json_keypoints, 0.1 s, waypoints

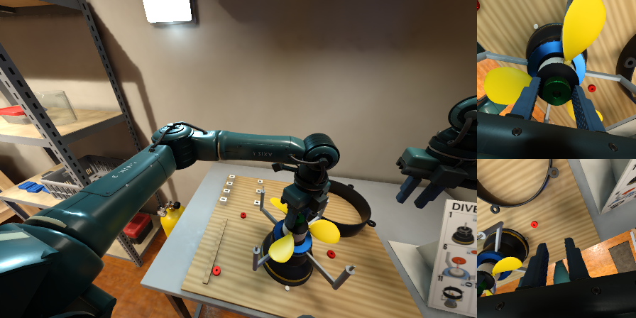R 509 -259 295, 0 0 -100, -10 -99 0, 24. L 428 -20 213, 0 0 -100, 78 -62 0, 44. Base. Camera 113 32 581, 79 30 -54, 35 -94 0
{"right": {"points": [508.7, -259.4, 414.7, 511.4, -237.1, 294.8, 506.8, -280.8, 294.6]}, "left": {"points": [427.2, -20.1, 333.2, 452.7, -39.9, 213.2, 402.4, 0.2, 213.1]}, "base": [0.0, 0.0, 0.000]}

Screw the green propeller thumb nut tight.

{"right": {"points": [509.2, -259.4, 414.9, 512.0, -237.8, 294.8, 507.1, -281.5, 294.9]}, "left": {"points": [427.9, -19.7, 334.0, 448.0, -29.3, 213.9, 406.8, -10.4, 214.0]}, "base": [-0.4, 0.0, 0.001]}
